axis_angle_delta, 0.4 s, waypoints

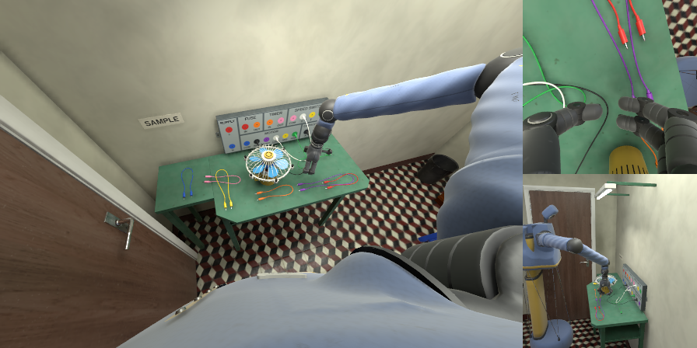R 680 -408 87, 3 4 -100, -91 41 -1, 21, tips 0 -23 159, 15 21 160, -15 21 160. Base. Head -12 53. Camera 129 -25 847, 59 -13 -80, -22 -98 0

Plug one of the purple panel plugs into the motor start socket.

position: -9.1 2.9 -5.8; rotation: -0.01 -0.03 1.00 24.7; gripper: 2.1; thumb: 0.0 -0.1 0.0; index: 0.0 0.0 0.0; middle: 0.0 0.0 0.0
base: 0.0 0.0 0.0
